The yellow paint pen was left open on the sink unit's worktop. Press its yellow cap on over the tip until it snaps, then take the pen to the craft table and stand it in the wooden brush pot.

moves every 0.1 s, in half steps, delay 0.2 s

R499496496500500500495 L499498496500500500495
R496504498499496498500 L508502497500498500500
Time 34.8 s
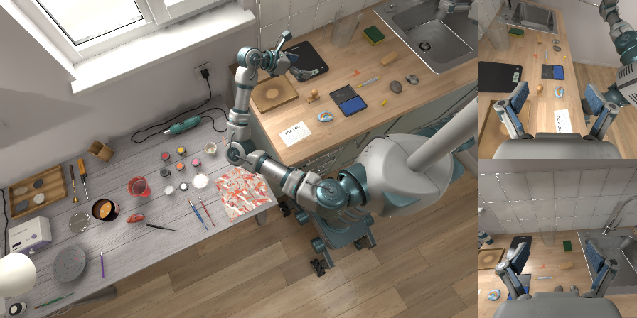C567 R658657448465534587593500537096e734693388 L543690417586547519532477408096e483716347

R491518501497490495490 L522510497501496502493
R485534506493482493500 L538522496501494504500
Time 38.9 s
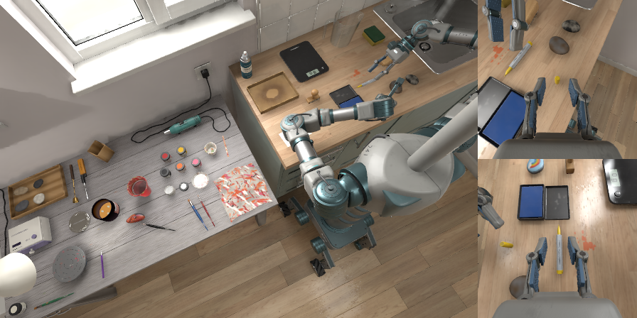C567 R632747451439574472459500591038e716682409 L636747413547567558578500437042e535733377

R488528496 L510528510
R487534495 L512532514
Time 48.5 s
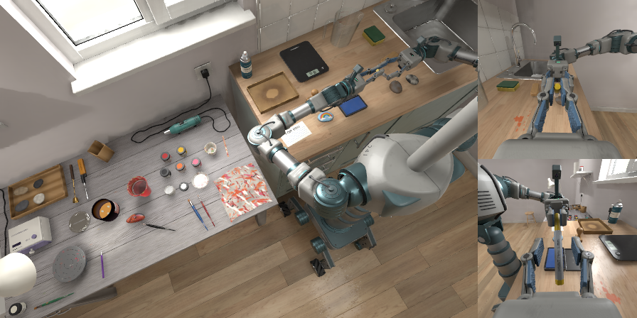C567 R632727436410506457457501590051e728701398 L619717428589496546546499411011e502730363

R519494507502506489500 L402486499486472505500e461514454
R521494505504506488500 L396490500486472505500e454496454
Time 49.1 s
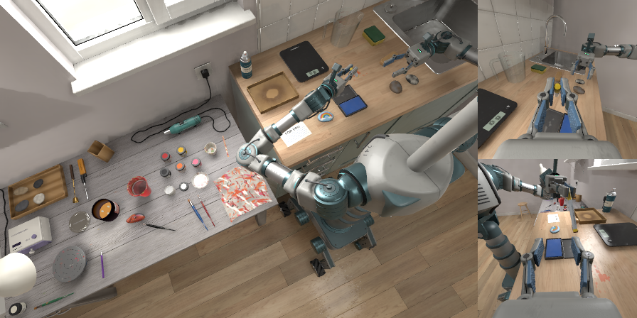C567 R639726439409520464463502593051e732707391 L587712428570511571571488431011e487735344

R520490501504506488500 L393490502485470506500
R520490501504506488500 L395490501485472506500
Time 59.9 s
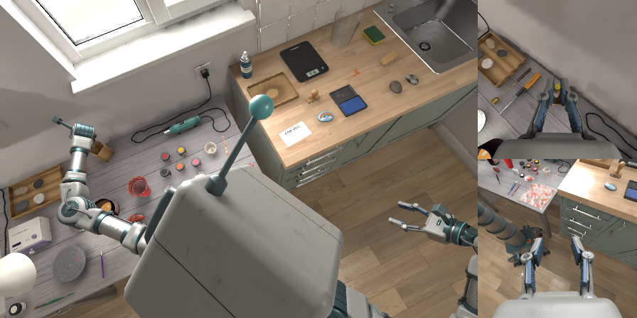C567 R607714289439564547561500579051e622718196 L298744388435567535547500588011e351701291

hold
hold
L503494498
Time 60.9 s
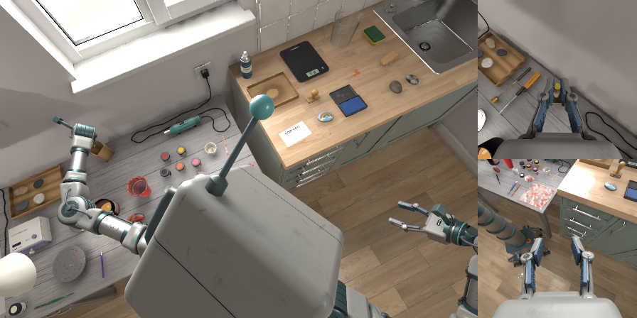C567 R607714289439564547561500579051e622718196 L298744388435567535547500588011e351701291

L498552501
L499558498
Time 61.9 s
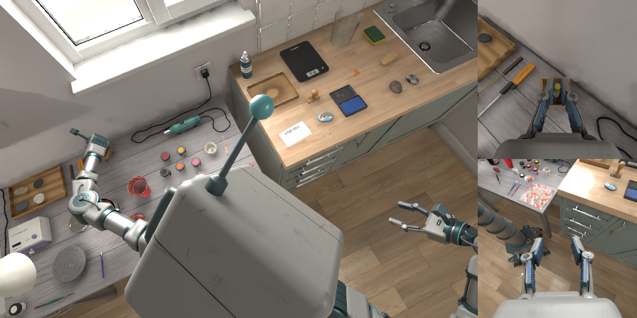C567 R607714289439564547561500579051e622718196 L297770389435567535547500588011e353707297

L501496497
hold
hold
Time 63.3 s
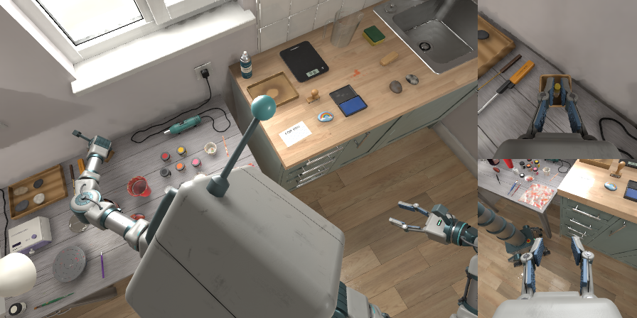C567 R607714288439564547561500579051e622718196 L297773389435567535547500588011e354709298

L500496500
hold
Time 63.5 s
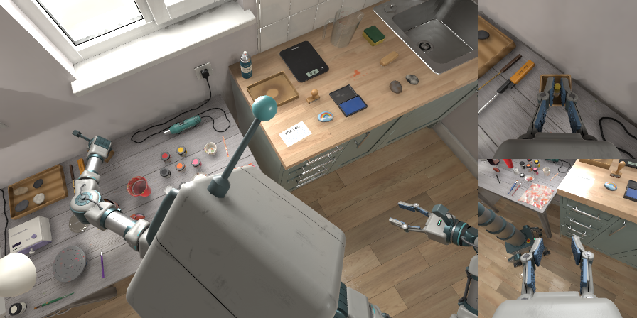C567 R607714288439564547561500579051e622718196 L297773389435567535547500588011e354708298

hold
hold
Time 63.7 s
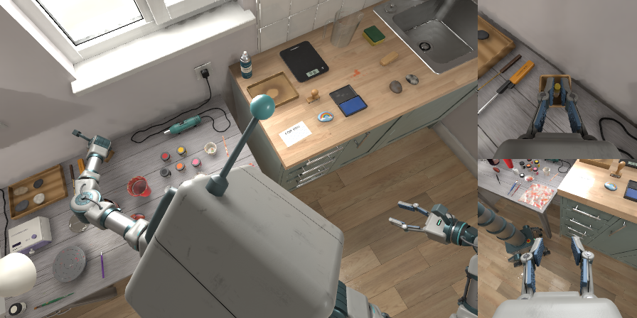C567 R607714289439564547561500579051e622718196 L297773389435567535547500588011e354709298

L501496497500500500531
hold
hold
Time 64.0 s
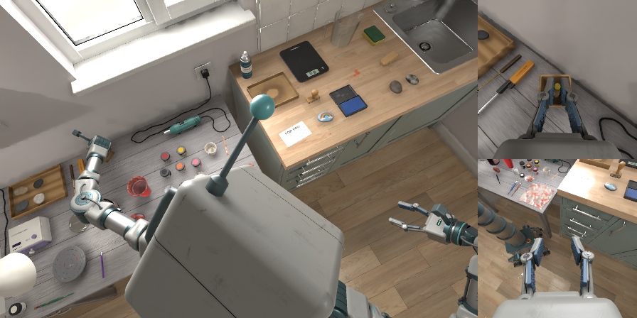C567 R607714289439564547561500579051e622718196 L297773389435567535547500588012e354709298

hold
hold
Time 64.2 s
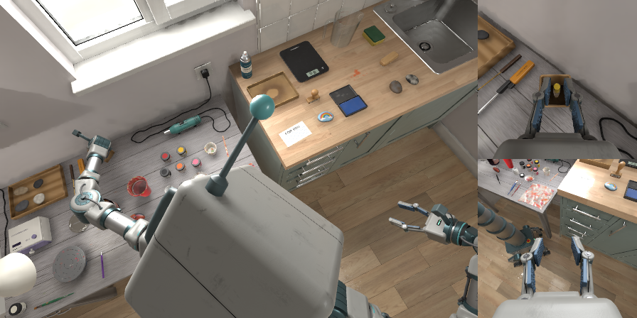C567 R607714289439564547561500579051e622718196 L297773389435567535547500588041e354709298

hold
L507488496
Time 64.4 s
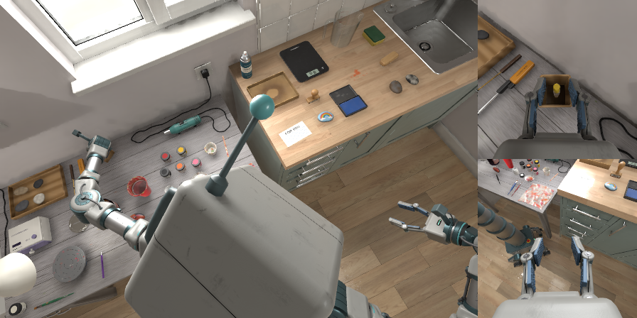C567 R607714289439564547561500579051e622718196 L297773389435567535547500588042e354709298

L517470489
L531448481
L543430474
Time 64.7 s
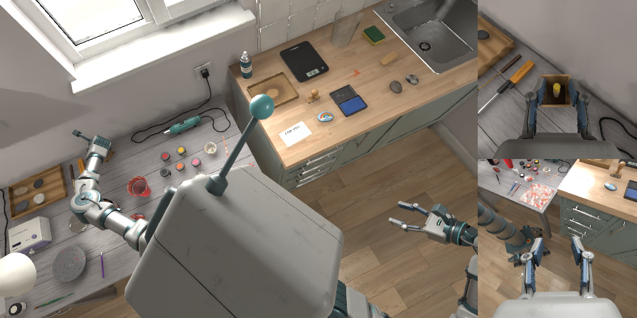C567 R607714289439564547561500579051e622718196 L298773389435567535547500588042e354708297

L547422473
L545428474500500500500
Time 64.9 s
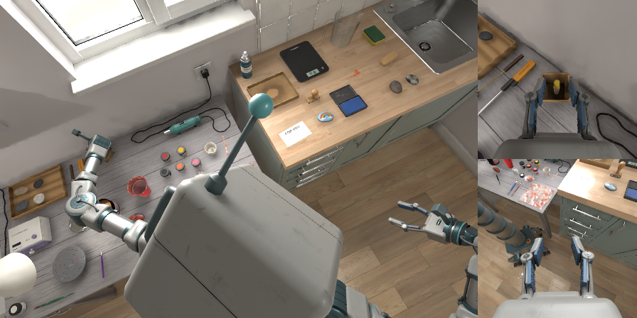C567 R607714289439564547561500579051e622718196 L301768387435567535547500588042e352704294

L537440480
L528454484
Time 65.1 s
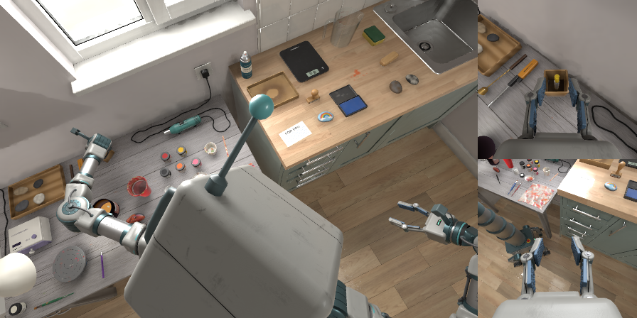C567 R607714288439564547561500579051e622718196 L306759384435567535547500588042e350700289

L519470489
L508484494
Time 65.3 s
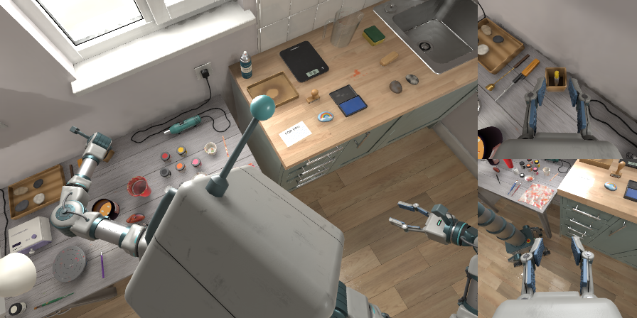C567 R607714288439564547561500579051e622718196 L310753382435567535548500588042e350696285

hold
hold
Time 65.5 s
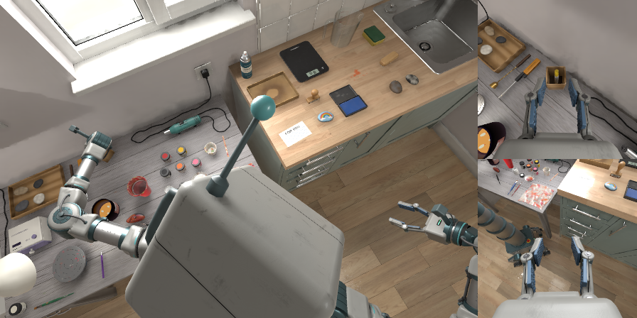C567 R607714288439564547561500579051e622718196 L312750381435567535548500588042e349695284

hold
hold
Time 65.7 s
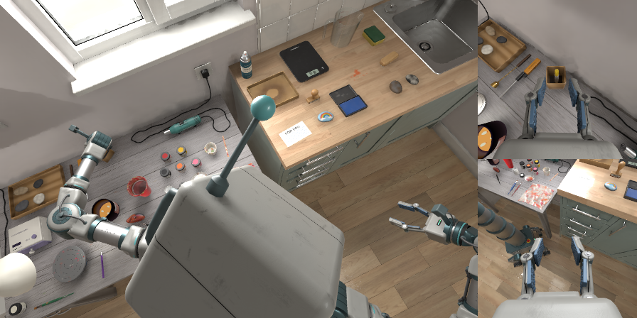C567 R607714289439564547561500579051e622718196 L313749381435567535548500588042e349695284

hold
hold
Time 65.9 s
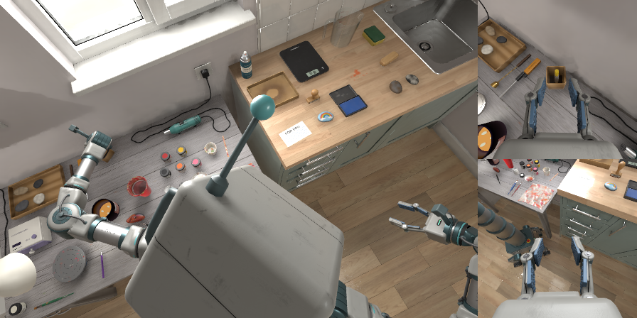C567 R607714289439564547561500579051e622718196 L313749381435567535547500588042e349695284

hold
hold
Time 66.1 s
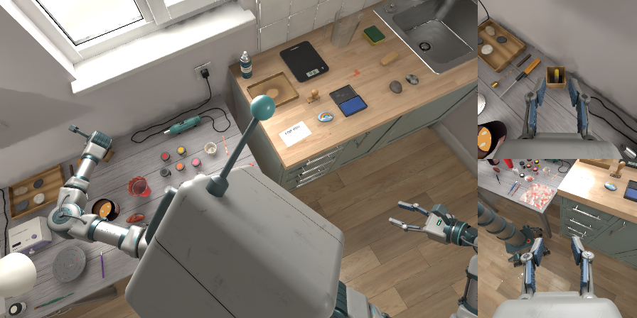C567 R607714289439564547561500579051e622718196 L313749381435567535547500588042e349695284

hold
hold
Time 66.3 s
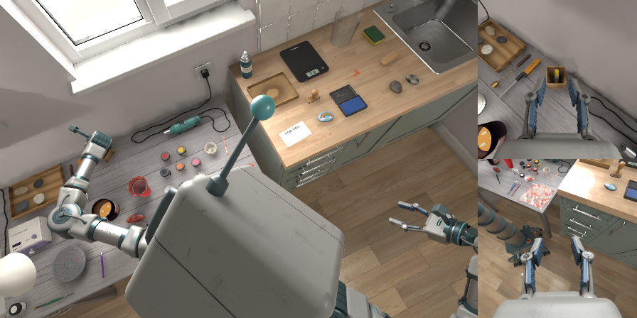C567 R607714289439564547561500579051e622718196 L313749381435567535547500588042e349695284

hold
hold
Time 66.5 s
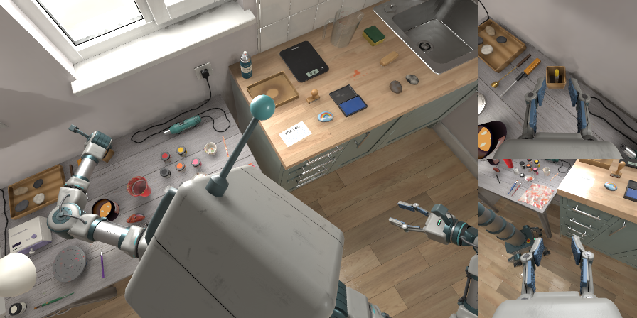C567 R607714289439564547561500579051e622718196 L313749381435567535547500588042e349695284

done
